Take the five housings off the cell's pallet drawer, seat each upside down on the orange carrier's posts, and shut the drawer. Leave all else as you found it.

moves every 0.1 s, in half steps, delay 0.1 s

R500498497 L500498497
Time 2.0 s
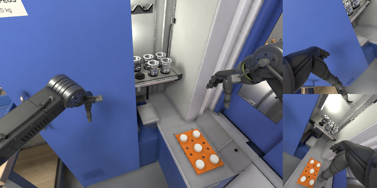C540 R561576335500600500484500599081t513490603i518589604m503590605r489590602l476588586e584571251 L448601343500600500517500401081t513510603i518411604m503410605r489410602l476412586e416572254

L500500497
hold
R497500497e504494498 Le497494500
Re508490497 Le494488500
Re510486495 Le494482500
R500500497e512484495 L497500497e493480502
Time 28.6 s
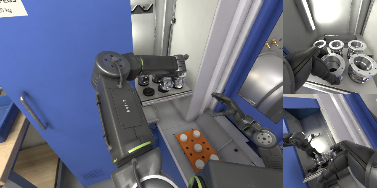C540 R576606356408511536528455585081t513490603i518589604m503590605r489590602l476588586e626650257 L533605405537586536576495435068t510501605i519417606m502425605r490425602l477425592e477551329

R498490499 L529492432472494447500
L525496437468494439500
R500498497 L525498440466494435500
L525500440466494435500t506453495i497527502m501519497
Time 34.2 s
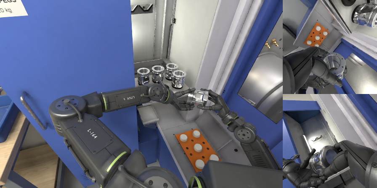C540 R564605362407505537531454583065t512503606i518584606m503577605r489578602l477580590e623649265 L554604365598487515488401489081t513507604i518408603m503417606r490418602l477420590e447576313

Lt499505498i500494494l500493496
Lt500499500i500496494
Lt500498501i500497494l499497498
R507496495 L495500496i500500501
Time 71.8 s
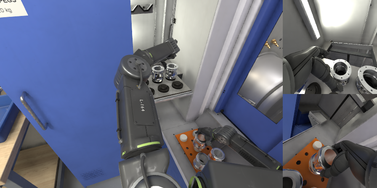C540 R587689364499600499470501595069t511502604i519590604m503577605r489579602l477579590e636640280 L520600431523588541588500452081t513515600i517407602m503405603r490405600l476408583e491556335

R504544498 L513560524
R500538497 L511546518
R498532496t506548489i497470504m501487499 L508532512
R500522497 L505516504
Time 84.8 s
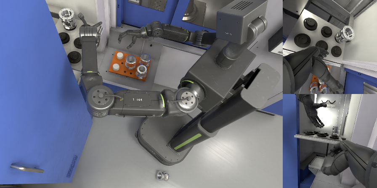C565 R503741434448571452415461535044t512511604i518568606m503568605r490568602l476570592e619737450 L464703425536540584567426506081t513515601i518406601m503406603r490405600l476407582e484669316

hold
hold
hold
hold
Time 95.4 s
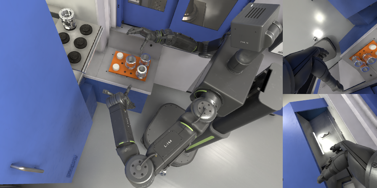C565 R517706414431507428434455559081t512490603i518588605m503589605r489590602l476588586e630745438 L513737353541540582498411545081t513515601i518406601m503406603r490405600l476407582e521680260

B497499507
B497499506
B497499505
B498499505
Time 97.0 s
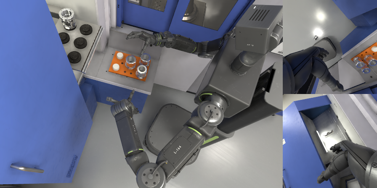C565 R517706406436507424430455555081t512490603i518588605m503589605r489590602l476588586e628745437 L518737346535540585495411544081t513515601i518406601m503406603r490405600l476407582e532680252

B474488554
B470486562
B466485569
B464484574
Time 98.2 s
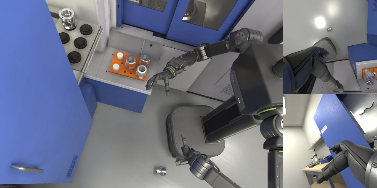C565 R546706345488507401411454507081t512490603i518588605m503589605r489590602l476588586e621745432 L579737295483540590472410534081t513515601i518406601m503406603r490405600l476407582e642680225

B490496520
hold
hold
hold
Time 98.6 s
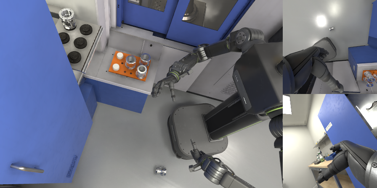C565 R551706339495507400411454502081t512490603i518588605m503589605r489590602l476588586e621745431 L588737291477540589469410532081t513515601i518406601m503406603r490405600l476407582e655680226

hold
hold
hold
hold
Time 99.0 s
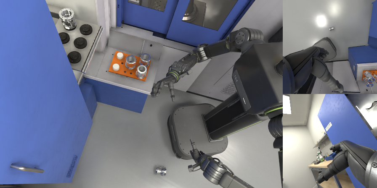C565 R551706339495507400411455502081t512490603i518588605m503589605r489590602l476588586e621745431 L588737291477540589469411532081t513515601i518406601m503406603r490405600l476407582e655680226

hold
hold
R502502502 L502502502
R504508503e500510500 L502508502e498510500
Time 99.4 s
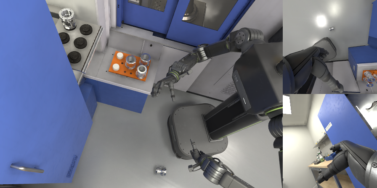C565 R551706339495507400411455502081t512490603i518588605m503589605r489590602l476588586e621745431 L588737291477540589469411532081t513515601i518406601m503406603r490405600l476407582e655680226

R504518503e498520500 L502516502e498520500
R502526502e498528498 L502524502e500528500
R500532502e498534498 L502532502e500534500
R502538502e498540500 L502540500e500542500
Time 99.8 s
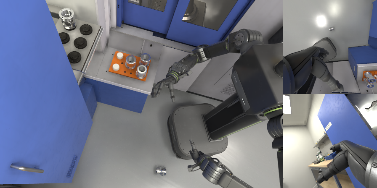C565 R551709340495507400411455502081t512490603i518588605m503589605r489590602l476588586e621748431 L588740292477540589469411532081t513515601i518406601m503406603r490405600l476407582e655682226

R502546502e498546500 L502548500e498548500
R502554502e499548504 L502554500e498550500
R502560500e499548506 L502560502e496552501
R502558500e499548506 L502558502e496552501
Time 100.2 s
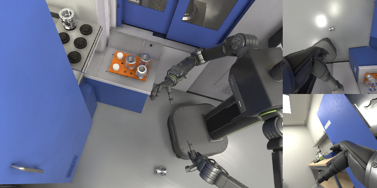C565 R551717340495507400411455502081t512490603i518588605m503589605r489590602l476588586e621756432 L588748291477540589469411532081t513515601i518406601m503406603r490405600l476407582e655690226

R502552502e500550502 L502552502e498552500
R502550502e500550500 L502550502e498550500
R502550502e500550500 L502548502e498550500
R502546500e498550500 L502546502e498550500
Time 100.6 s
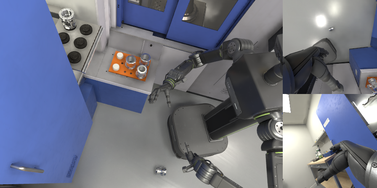C565 R551727340495507400411455502081t512490603i518588605m503589605r489590602l476588586e621765432 L588758291477540589469411532081t513515601i518406601m503406603r490405600l476407582e655699226

R502546502e498550500 L500546502e498550500
R502548502e498550500 L502548500e498550500
R502548502e500550500 L502548500e500550500
R502550500e500548502 L502550502e498550500
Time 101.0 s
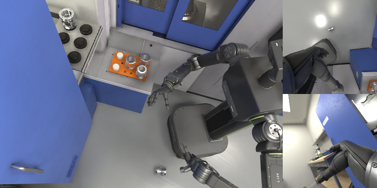C565 R551736340495507400411455502081t512490603i518588605m503589605r489590602l476588586e621774432 L588767292478540589469411532081t513515601i518406601m503406603r490405600l476407582e654708226

R502548500e500548500 L502548502e498550500
R502548502e500548502 L502548502e498548500
R502546502e498550500 L502546500e498548500
R502546502e498552500 L502546502e500550500
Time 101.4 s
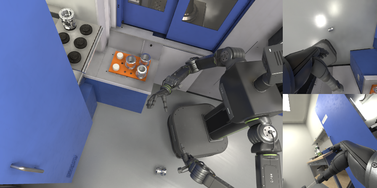C565 R551745339495507400411455502081t512490603i518588605m503589605r489590602l476588586e621782432 L588776292477540589469411532081t513515601i518406601m503406603r490405600l476407582e654717226

R502550502e498552500 L500550502e498552500
R502550502e500552500 L500550502e498554500
R502550502e500550500 L502550500e500552500
R502548500e498550500 L502546500e500550500
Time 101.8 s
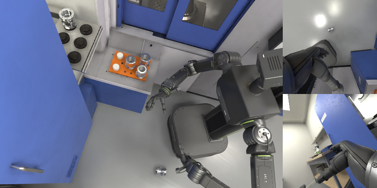C565 R551754340495507400411455502081t512490603i518588605m503589605r489590602l476588586e621791432 L588785292477540589469411532081t513515601i518406601m503406603r490405600l476407582e654726226

R502550500e498550500 L502550500e498550500
R502550500e498550500 L502550502e498552500
R502548502e500550500 L502550502e498552500
R502550502e500550500 L502550502e498550500
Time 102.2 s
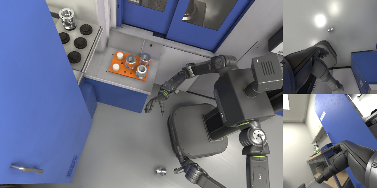C565 R551763339495507400411454502081t512490603i518588605m503589605r489590602l476588586e621800432 L588794291477540589469411532081t513515601i518406601m503406603r490405600l476407582e654735226

R502548502e500550500 L502548500e498550500
R502548502e498550500 L500546500e498550500
R502548502e498550500 L500548500e498550500
R502550500e498550500 L500550502e498552500
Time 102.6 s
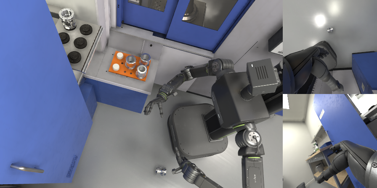C565 R551772340495507400411455502081t512490603i518588605m503589605r489590602l476588586e621809432 L588803291478540589469411532081t513515601i518406601m503406603r490405600l476407582e655744226

R502550500e498550500 L502550502e498552500
R502550500e498550500 L502550502e500552500
R502548502e498550500 L502548500e500550500
R500550502e500550500 L502550500e498550500
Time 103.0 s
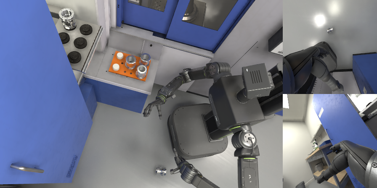C565 R551781339495507400411454502081t512490603i518588605m503589605r489590602l476588586e621818432 L588812292477540589469411532081t513515601i518406601m503406603r490405600l476407582e654753226

R500548502e500550498 L502548500e498550500
R502548502e500550498 L502548502e498550500
R502548500e500550500 L500548502e498550500
R502548500e498550500 L500548502e498550500
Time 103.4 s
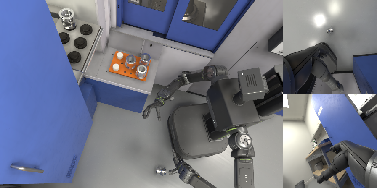C565 R551790340495507400411455502081t512490603i518588605m503589605r489590602l476588586e621827432 L588821292477540589469411532081t513515601i518406601m503406603r490405600l476407582e655762226

R502550500e498550502 L500550500e498550500
R502550502e498552500 L502548500e500552500
R502546502e499554496 L502544500e500552500
R500538502e497554491 L502538502e502550500
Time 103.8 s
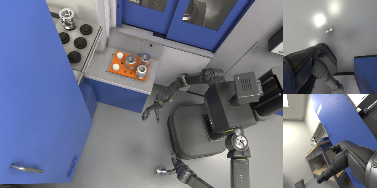C565 R551799339495507400411454502081t512490603i518588605m503589605r489590602l476588586e621836432 L588830291477540589469411532081t513515601i518406601m503406603r490405600l476407582e654771226

R500530500e497542493 L502530502e500540500
R500522500e498528498 L502524502e500528500
R502514502e500514500 L502514500e498516500
L500508500
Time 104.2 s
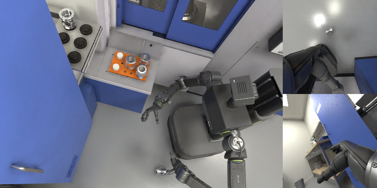C565 R551805339495507400411454502081t512490603i518588605m503589605r489590602l476588586e621844431 L588836292477540589469411532081t513515601i518406601m503406603r490405600l476407582e655779226

hold
hold
hold
hold
R502508500e498508500 L502508502e500508500
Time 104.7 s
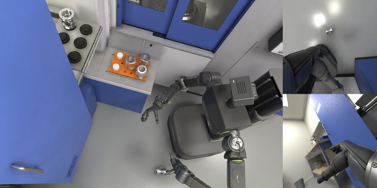C565 R551806340495507400411455502081t512490603i518588605m503589605r489590602l476588586e621845431 L588837292477540589469411532081t513515601i518406601m503406603r490405600l476407582e655780226

R502522500e498522500 L502520502e500522500
R500538502e498538502 L502538500e500538500
R500552502e499546504 L502552500e498550500
R500560502e501548506 L500560500e496554499
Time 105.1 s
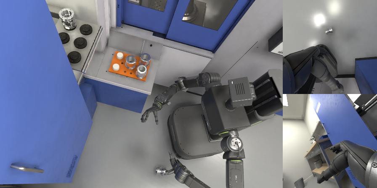C565 R551810340495507400411455502081t512490603i518588605m503589605r489590602l476588586e621848431 L588842292477540589469411532081t513515601i518406601m503406603r490405600l476407582e655783226

R502558500e501548504 L500558502e496552499
R502552500e500548502 L500552502e498550500
R502548500e500550500 L502548500e500548500
R502548500e498550500 L502548500e500550500
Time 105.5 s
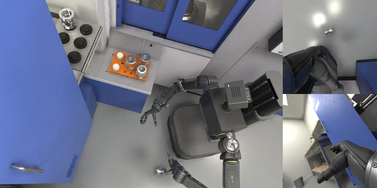C565 R551821340495507400411455502081t512490603i518588605m503589605r489590602l476588586e621857432 L588852292477540589469410532081t513515601i518406601m503406603r490405600l476407582e654792226

R502550500e500550500 L502550500e500550500
R502548502e500550500 L500548502e498550500
R502548502e500550500 L500548502e498550500
R500548502e498550500 L500548502e498550500
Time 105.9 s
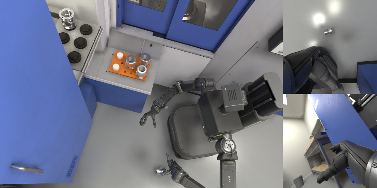C565 R551829340495507400411455502081t512490603i518588605m503589605r489590602l476588586e621866432 L588861292477540589469410532081t513515601i518406601m503406603r490405600l476407582e654801226

R500546500e498550498 L502546500e500550500
R500538500e497550493 L502538500e502548500
R502524500e497540493 L500524500e502536500
Re499522496 L500510500
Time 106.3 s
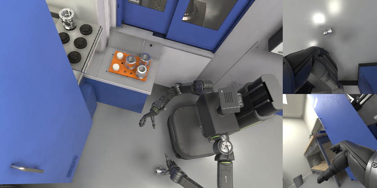C565 R551837340495507400411455502081t512490603i518588605m503589605r489590602l476588586e621875432 L588869292477540589469411532081t513515601i518406601m503406603r490405600l476407582e655810226

hold
hold
hold
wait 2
L498510500498506498500
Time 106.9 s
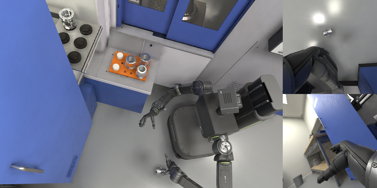C565 R551838340495507400411455502081t512490603i518588605m503589605r489590602l476588586e621878431 L588869292477540589469410532081t513515601i518406601m503406603r490405600l476407582e655812226

L492522497499512494500
L487548494496522487500
L483572495491528482500
L482596499480532474500
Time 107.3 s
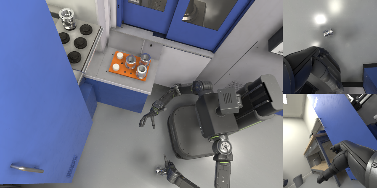C565 R551838340495507400411455502081t512490603i518588605m503589605r489590602l476588586e621878431 L587875291488542590468413536081t513515601i518406601m503406603r490405600l476407582e650813226

L484612501472532471500
L488622502462530474500e380532552
L490626498455528477500
L491626491450526484500
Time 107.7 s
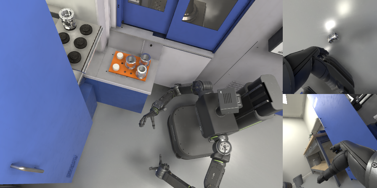C565 R551838340495507400411455502081t512490603i518588605m503589605r489590602l476588586e621878431 L585895290513556582463426557081t513515601i518406601m503406603r490405600l476407582e631818233

L493624481449528490500e401532573
L493622470450532494500e411530577
L492618462450536496500
L493614454454542497500
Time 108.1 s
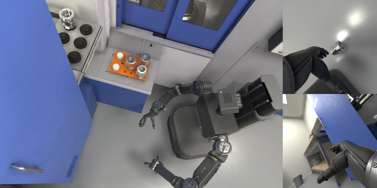C565 R551838340495507400411455502081t512490603i518588605m503589605r489590602l476588586e621878431 L584918286531575558471449581081t513515601i518406601m503406603r490405600l476407582e614824245

L493608452458546497500
L495598453464548494500
L499584457469546493500
L499562467477536494500
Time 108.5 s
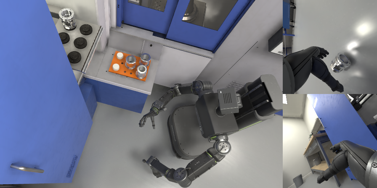C565 R551838340495507400411455502081t512490603i518588605m503589605r489590602l476588586e621878431 L583938277546584528495471595081t513515601i518406601m503406603r490405600l476407582e604835259

L500542478485526496500
L500522488
L501508494
hold
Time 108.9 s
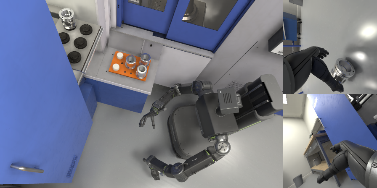C565 R551838340495507400411455502081t512490603i518588605m503589605r489590602l476588586e621878431 L583945272552584514508479597081t513515601i518406601m503406603r490405600l476407582e603842267

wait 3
L500500498
hold
L500500498
L500500498
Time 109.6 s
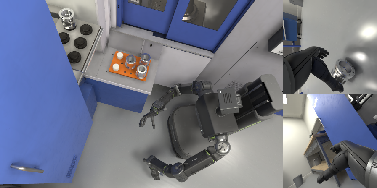C565 R551838340495507400411455502081t512490603i518588605m503589605r489590602l476588586e621878431 L583945272552584514508479597081t513515601i518406601m503406603r490405600l476407582e603842267

hold
hold
hold
L506506501500502502500
L510514502
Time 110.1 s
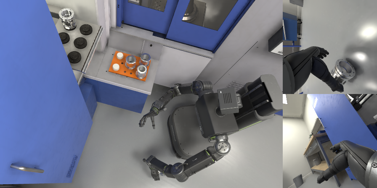C565 R551838340495507400411455502081t512490603i518588605m503589605r489590602l476588586e621878431 L583945272552584514508479597081t513515601i518406601m503406603r490405600l476407582e603842267

L520530503500504502500
L528542504
L531550507500502502500
L531550507
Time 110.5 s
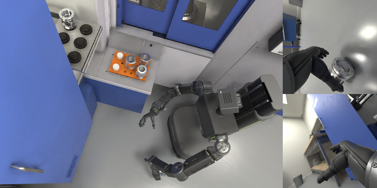C565 R551838340495507400411455502081t512490603i518588605m503589605r489590602l476588586e621878431 L587951272552585513510479597081t513515601i518406601m503406603r490405600l476407582e604845268

L527546506
L523538506
L517528505
L514518504e514520502
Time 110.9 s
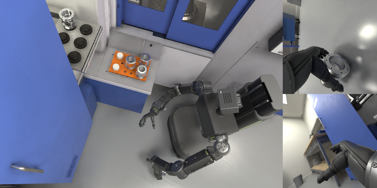C565 R551838340495507400411455502081t512490603i518588605m503589605r489590602l476588586e621878431 L592959273551585512511479597081t513515601i518406601m503406603r490405600l476407582e606851271

hold
hold
hold
hold
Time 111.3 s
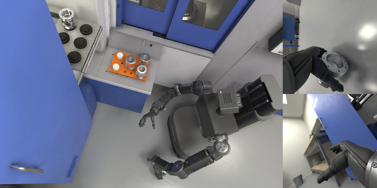C565 R551838340495507400411455502081t512490603i518588605m503589605r489590602l476588586e621878431 L593961274551585512511479597081t513515601i518406601m503406603r490405600l476407582e608854271

Lt500495503i500504503m500505503r500506502l500505503
hold
Lt500495502i500505503m500505502r500505502l500504503
Lt500495502i500506502m500505501r500504501l500502502
Lm500505500r500506501
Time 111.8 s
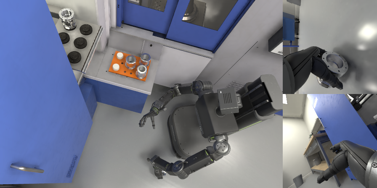C565 R551838340495507400411455502081t512490603i518588605m503589605r489590602l476588586e621878431 L593961274551585512511479597081t513510603i518410604m503411605r490411602l476412585e608854271

L500500500t500501500i501500500m500505500l500503502
Lt500502499i500498499m500504499r500505500
Lm500505500r500504500l500503502
Lm500505500r500504500l500504502
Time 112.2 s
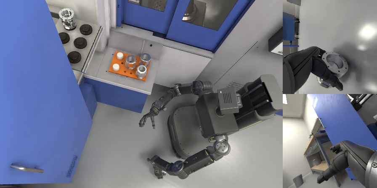C565 R551838340495507400411455502081t512490603i518588605m503589605r489590602l476588586e621878431 L593961274551585512511480597081t512513602i518413605m503417605r490418602l476415587e608854271

Lm500506501r500504500
Lm500505500r500504500l500503501
Lm500501500r500504500
Lt500476506i500509503m500504500r500501500l500503501
Lt501457504i500519503m500509499r500499500
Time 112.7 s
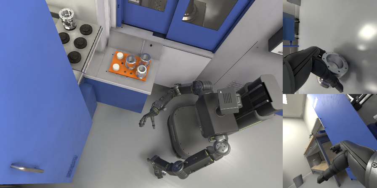C565 R551838340495507400411455502081t512490603i518588605m503589605r489590602l476588586e621878431 L593961274551585512511479597081t513515601i517413605m503422605r490423602l476419589e608854271

Lt502444498i500528502m500515498r500507500
Lm500517498r500510500
Lt503455495m500518498r500511500
L500500498
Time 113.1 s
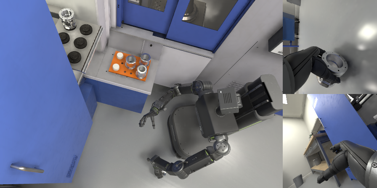C565 R551838340495507400411455502081t512490603i518588605m503589605r489590602l476588586e621878431 L593961274551585512511479597065t512499606i517420606m504422605r489423602l476421590e608854271

L500496498
L502490498
L502474498
L500456500
L498438500
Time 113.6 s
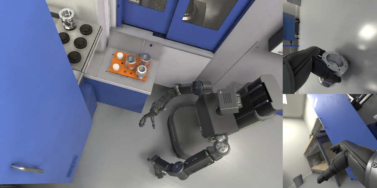C565 R551838340495507400411455502081t512490603i518588605m503589605r489590602l476588586e621878431 L593958274551585512511480597065t514499606i517420606m504422605r489423602l476421590e608852270

L498424500
L498426500t499457495r501509500
L500440500
L500462500
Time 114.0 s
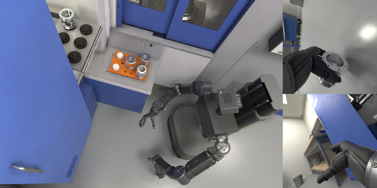C565 R551838340495507400411455502081t512490603i518588605m503589605r489590602l476588586e621878431 L593946274550586512511480597065t514499606i517420606m504422605r490423602l476421590e606843263

L502480500
L500490500
Lt498458495m499518498
hold
